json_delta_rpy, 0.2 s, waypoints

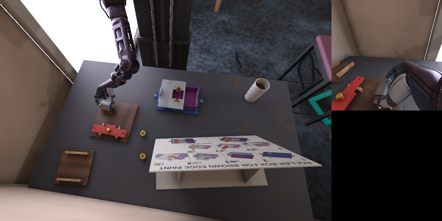R 287 -207 52, 71 -4 -71, -6 -100 0, 33, tips 13 8 104, 13 71 105, 6 36 62, -8 34 55, -18 33 50. Base. Camera 575 107 694, -41 -7 -91, -14 99 -1

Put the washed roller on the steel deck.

{"arm": {"grip": 0.14, "thumb": {"thumb_x": 0.9, "thumb_y": 16.5, "thumb_z": -1.8}, "index": {"index_x": 0.8, "index_y": -15.4, "index_z": -1.9}, "middle": {"middle_x": 0.0, "middle_y": 0.0, "middle_z": -0.5}, "ring": {"ring_x": 0.0, "ring_y": 0.0, "ring_z": -1.0}, "little": {"little_x": 0.2, "little_y": 0.0, "little_z": 0.1}}}
